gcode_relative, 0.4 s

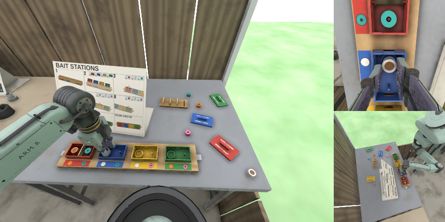R 526 173 52, 0 0 -100, 98 -21 0, 24. Base. Camera 236 -14 523, 69 -12 -72, -17 -98 0

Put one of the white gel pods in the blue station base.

G91 G1 X-0.3 Y0.0 Z-1.5 A0.0 B0.0 C0.0 S39.0
